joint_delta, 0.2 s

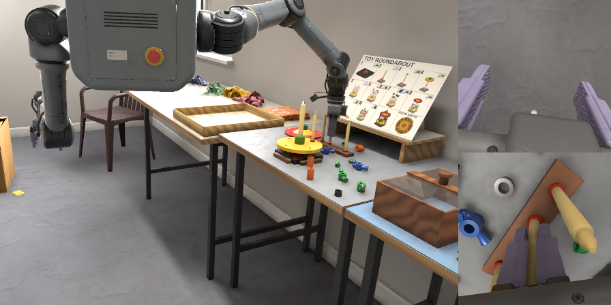R joints 112 38 135 74 35 30 -100, 363 -704 866, 1 0 -100, 94 -35 1, 11. L joints 7 4 23 93 4 -87 -28, 479 454 754, 21 11 -97, 1 -99 -11, 94. Torso joints 409. Base. Camera -1173 -177 1300, 94 -7 -32, -6 -100 4

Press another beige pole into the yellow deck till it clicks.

R548469458545515505499489 L500500501500500500500500 B500500500
